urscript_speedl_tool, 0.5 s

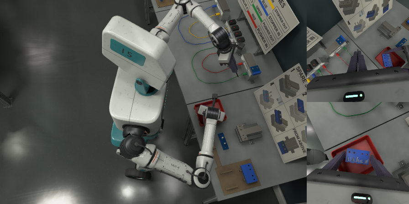R 280 1412 551, 15 91 40, 94 0 -35, 100. L 390 1231 717, 45 88 -17, -35 0 -94, 4. Base. Camera 1432, -2 92 40, 100 3 0

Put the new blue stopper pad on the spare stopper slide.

speedl(in_tool([0.017, 0.000, -0.041, 0.00, 0.00, 0.00]), a=5) # right
rq_move(56) # right
speedl(in_tool([0.000, 0.000, 0.000, 0.00, 0.00, 0.00]), a=5) # left
rq_move(254) # left
set_base([0.000, 0.000, 0.000])
